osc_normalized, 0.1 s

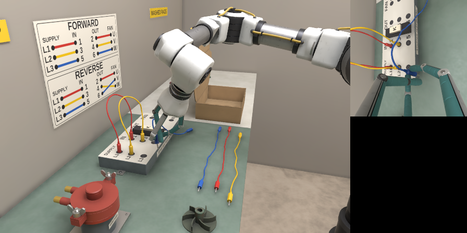R 587 -56 128, 46 -30 -84, -68 49 -55, 20, tips 0 28 181, 13 1 199, -7 2 197. Base. Camera 313 638 514, 27 -88 -40, -96 -29 0

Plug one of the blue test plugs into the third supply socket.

[0.045, -0.006, -0.010, -0.121, -0.066, 0.090, 0.95, 0.000, 0.000, 0.000, 0.000, 0.000, 0.000, 0.000, 0.000, 0.000, 0.000, 0.000, 0.000]
